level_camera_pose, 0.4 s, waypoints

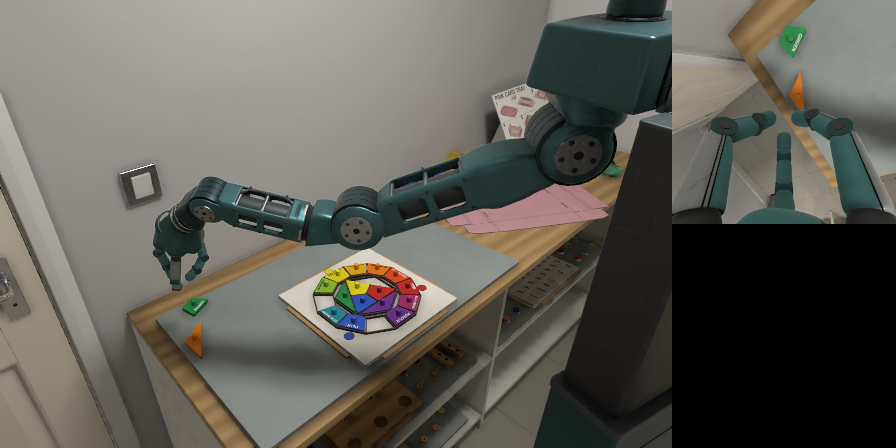R -349 583 789, -22 97 10, 88 25 -40, 23, tips 0 -20 152, 17 10 153, -17 10 152. Base. Camera 785, -2 51 86, 100 4 0
R413646447478597510588525460023t500500500i500500500m500500500 B500500500

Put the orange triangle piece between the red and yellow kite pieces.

R413669447478597510588525460023t500501500m499501500
